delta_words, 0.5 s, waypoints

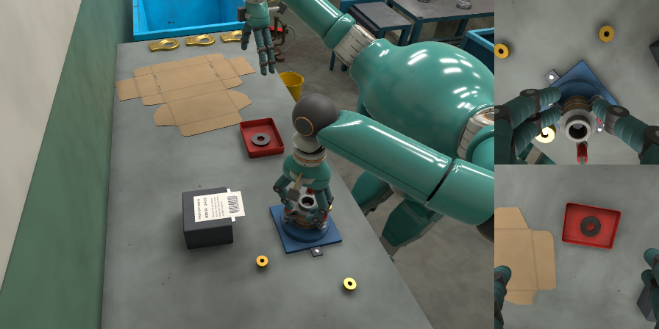R 16 444 874, 0 100 0, 41 0 -91, 126, tips 0 -75 146, 12 74 147, -12 74 147. L 103 569 452, 0 100 0, -88 0 48, 31, tips 0 25 145, 12 -23 146, -12 -23 147. Base. Camera 715, -1 70 72, 100 1 0

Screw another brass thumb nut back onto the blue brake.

R right 0 L left 78 down 50 near 41 ccw 22 open 3t500502500i500499500m500499500 B500500500
